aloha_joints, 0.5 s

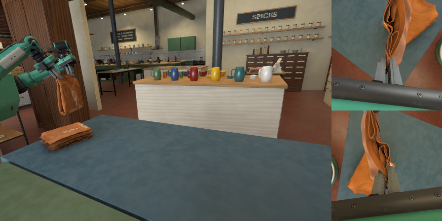R joints 97 28 -60 98 84 -98 -19, 614 -68 360, 38 28 -88, 92 -9 37, 6. L joints 115 32 -85 94 104 -79 -33, 619 57 360, 32 -34 -88, -93 9 -37, 6. Torso joints 553. Base. Camera 1247 -1078 459, -3 95 -30, 100 2 -5
[1.999, 0.560, -1.490, 1.645, 1.809, -1.375, -0.578, 0.05, 1.692, 0.488, -1.046, 1.704, 1.473, -1.718, -0.340, 0.06, 0.553, 0.000, 0.000, 0.000]

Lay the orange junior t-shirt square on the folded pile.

[2.000, 0.561, -1.490, 1.647, 1.809, -1.375, -0.574, 0.04, 1.692, 0.488, -1.045, 1.704, 1.474, -1.718, -0.342, 0.04, 0.553, -0.013, -0.128, 0.090]
